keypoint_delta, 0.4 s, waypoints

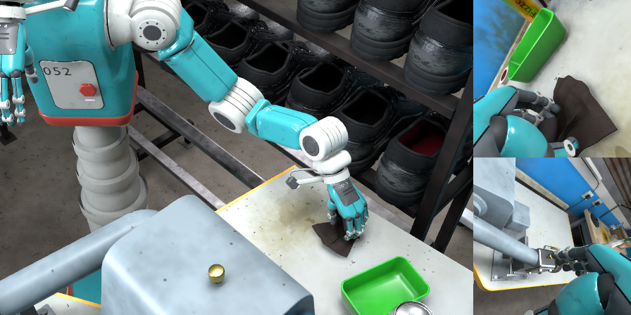R -250 442 524, 0 100 0, 0 0 -100, 63, tips 10 -8 81, 14 69 82, 3 70 83, -8 70 80, -19 69 68. L 183 780 585, 1 100 -2, -56 2 83, 26, tips 10 -13 82, 14 -50 83, 3 -48 82, -8 -44 80, -18 -46 72. Camera 1550, 0 72 69, 100 -1 0

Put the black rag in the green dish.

R499500500501500500501500500 L465501500497500504502500496t500501500i500500500m500500500r500500500l500500500
